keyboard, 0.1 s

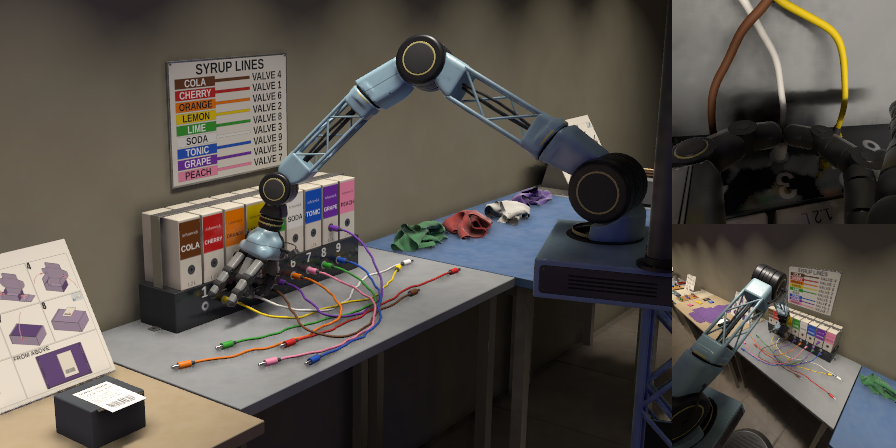R -207 736 2226, -24 97 -8, -58 -21 -79, 0, tips 0 -14 159, 30 112 167, 0 9 161, -30 113 166. Base. Camera 781, 0 24 97, 100 0 0

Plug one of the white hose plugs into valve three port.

> r1 x1 thumb 0 -7 3 index 0 5 -3 middle 0 10 4 ring 0 6 -4
